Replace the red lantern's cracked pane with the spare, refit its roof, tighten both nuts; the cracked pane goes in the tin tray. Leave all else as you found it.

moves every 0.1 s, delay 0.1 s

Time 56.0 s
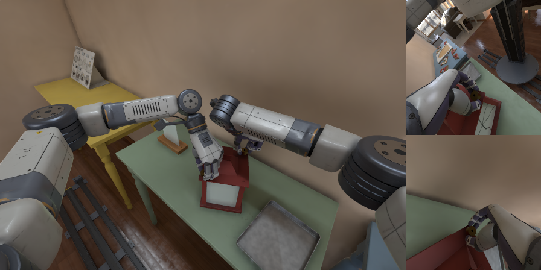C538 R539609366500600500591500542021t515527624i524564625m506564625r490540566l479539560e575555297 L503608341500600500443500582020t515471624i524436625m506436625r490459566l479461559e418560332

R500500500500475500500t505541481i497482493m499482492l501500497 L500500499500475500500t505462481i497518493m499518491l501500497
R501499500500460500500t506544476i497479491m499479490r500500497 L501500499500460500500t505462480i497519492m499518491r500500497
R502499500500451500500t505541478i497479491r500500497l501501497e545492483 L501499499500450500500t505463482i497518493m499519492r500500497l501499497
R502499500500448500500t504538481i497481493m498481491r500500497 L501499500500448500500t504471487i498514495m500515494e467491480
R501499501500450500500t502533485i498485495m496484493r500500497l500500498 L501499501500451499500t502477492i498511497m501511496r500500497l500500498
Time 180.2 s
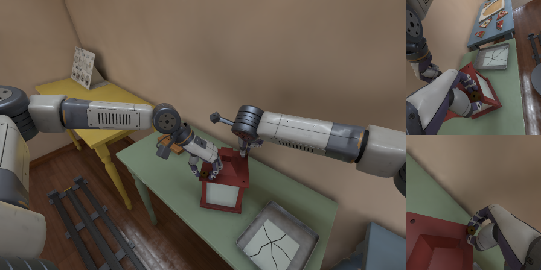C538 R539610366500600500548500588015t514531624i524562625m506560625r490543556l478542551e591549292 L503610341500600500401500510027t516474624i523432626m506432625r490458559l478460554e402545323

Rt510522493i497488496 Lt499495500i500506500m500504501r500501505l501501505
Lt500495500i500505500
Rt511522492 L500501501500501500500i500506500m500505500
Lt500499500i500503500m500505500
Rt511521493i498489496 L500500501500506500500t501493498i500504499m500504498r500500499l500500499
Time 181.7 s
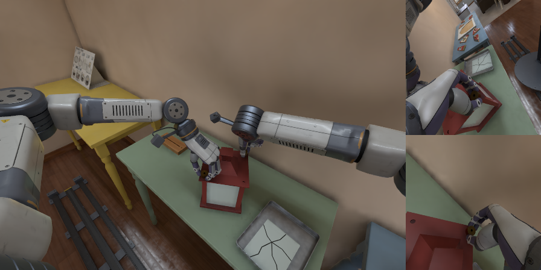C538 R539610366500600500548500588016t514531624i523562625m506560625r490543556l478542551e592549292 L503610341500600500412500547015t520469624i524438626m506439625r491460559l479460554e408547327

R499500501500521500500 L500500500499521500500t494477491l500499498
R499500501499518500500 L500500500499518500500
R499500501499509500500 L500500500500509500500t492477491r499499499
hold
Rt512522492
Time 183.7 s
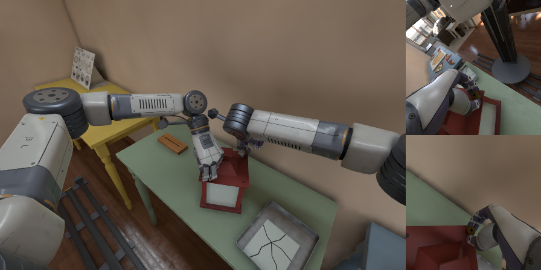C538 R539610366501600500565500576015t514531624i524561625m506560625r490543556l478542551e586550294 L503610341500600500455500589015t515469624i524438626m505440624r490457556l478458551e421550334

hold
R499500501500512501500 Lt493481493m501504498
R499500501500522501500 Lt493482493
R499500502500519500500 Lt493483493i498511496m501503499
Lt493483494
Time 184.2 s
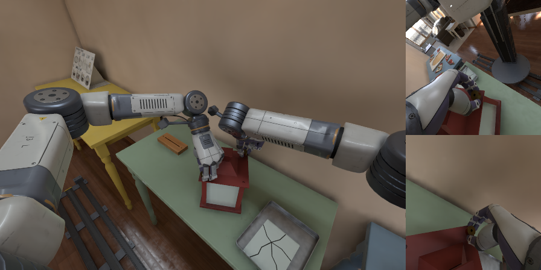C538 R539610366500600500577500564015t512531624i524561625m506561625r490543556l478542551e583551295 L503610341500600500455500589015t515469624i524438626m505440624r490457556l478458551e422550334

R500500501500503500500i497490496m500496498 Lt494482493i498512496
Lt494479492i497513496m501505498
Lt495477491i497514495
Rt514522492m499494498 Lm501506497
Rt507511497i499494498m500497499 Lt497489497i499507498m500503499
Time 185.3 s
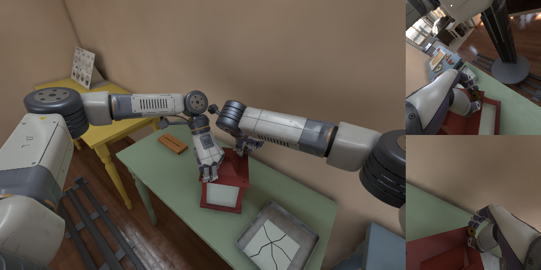C538 R539610367501600500579500562025t511525624i524566625m506566625r490543557l478541551e581551296 L503610341500600500455500589025t515474624i524433626m505435625r490457556l478458551e422550334

R508472493500491500500t502489500i500512500m500512500r500499506 L493473506500491500500t500511500m501488500r500501503l501502506
R513477488500484500500t501498500l500500502e530482487 L488476511500484500500r500500506
R517481485500481500500r500499505l500500502 L483480514500481500500i499499500l500500503
R520485484499480500500r500500502l500500502 L480484516500480500500m500501500r500501505l500500502
R521487483499481500500r500500502 L479487518500480500500r500500502
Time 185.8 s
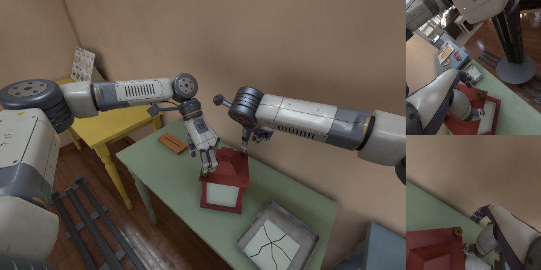C538 R544598363500600500567500574060t515509624i524584625m507584625r490540564l478539556e592543291 L498598344500600500440500580061t515491624i524416626m506415625r490460564l479460558e415545330

R522488482500481500500l501500502 L478489519500480500500
R522490481500481500500 L478490519500481500500
R522490481500480500500 L478489518500481500500l501501501
R522490481500481500500l500500501e534496470 L478489518500481500500e482495486
R522490482500481500500e532495468 L478490518500481500500
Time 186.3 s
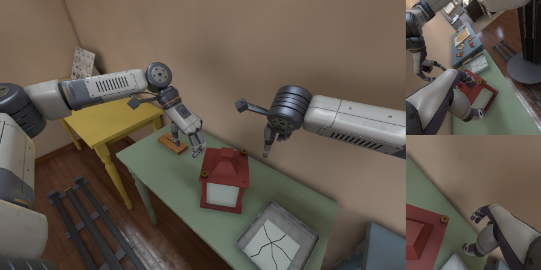C538 R554592354500600500539500592060t515509624i524584625m507584625r490541566l479539559e611541279 L488592353500600500417500556061t515491624i523416626m506415625r490460566l479461559e403545323

R522490482499481500500 L478490519500481500500
R520491484499482500500 L479491517500482500500
R517493487500486501500 L483493514500486500500
R511496491500490501500 L489495509500490501500
R505498496 L495498505
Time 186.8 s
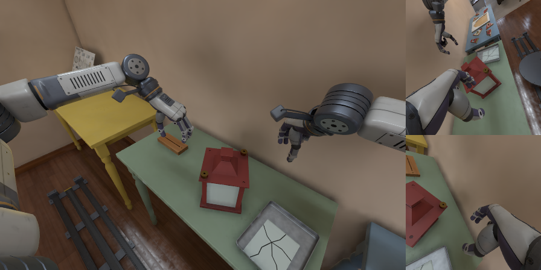C538 R565587346500600500509500600060t515509624i524584625m507584625r490540566l479539559e624541264 L477587362501600500404501528061t515491624i523416626m506415625r490460566l479461560e395544317

hold
hold
R500500500
hold
hold
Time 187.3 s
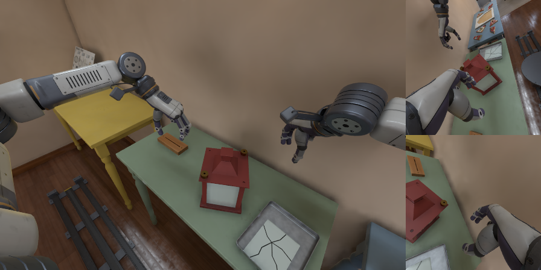C538 R566587345500600500505500600060t515509624i524584625m507584625r490540566l479539559e626541262 L476587363500600500403500524061t515491624i523416626m506415625r490460566l479461560e395543316

hold
hold
hold
hold
hold
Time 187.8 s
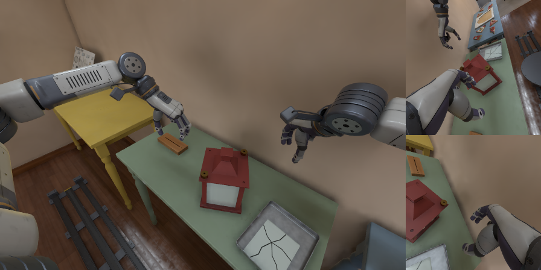C538 R566587345500600500505500600060t515509624i524584625m507584625r490540566l479539559e626541262 L476587363500600500403500524061t515491624i523416626m506415625r490460566l479461560e395543316

hold
hold
hold
hold
hold
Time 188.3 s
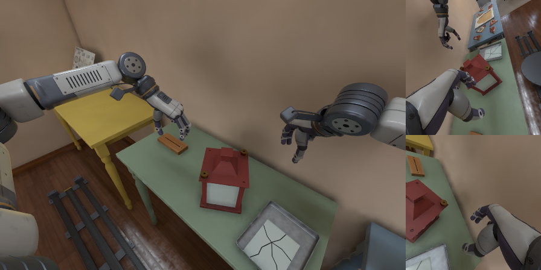C538 R566587345500600500505500600060t515509624i524584625m507584625r490540566l479539559e626541262 L476587363500600500403500524061t515491624i523416626m506415625r490460566l479461560e395543317

done
